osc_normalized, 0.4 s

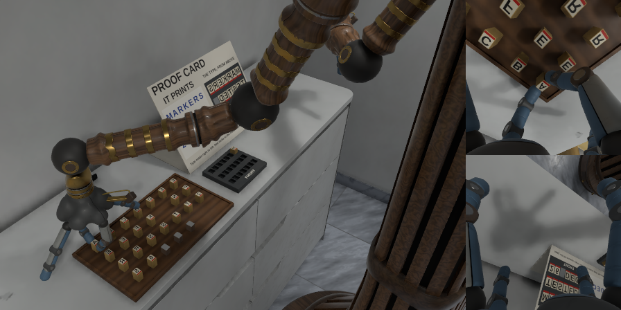R 569 -349 1122, 0 0 -100, 0 100 0, 195, tips 0 -110 179, 109 0 179, 0 109 179, -109 0 179. L 496 583 937, 0 0 -100, -98 -20 0, 18, tips 0 18 179, 146 0 158, 0 -20 179, -145 0 158. Camera -300 833 1826, 58 -53 -62, -67 -74 1

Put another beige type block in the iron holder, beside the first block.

[0.001, 0.002, 0.001, 0.000, 0.000, 0.000, -1.00, 0.000, 0.000, 0.000, 0.000, 0.000, 0.000, 0.000, 0.000, 0.000, 0.000, 0.000, 0.000, 0.024, -0.185, 0.228, 0.000, 0.000, 0.000, 0.98, 0.000, -0.007, 0.002, -0.011, 0.000, 0.005, 0.000, 0.000, 0.000, 0.021, 0.000, 0.015]
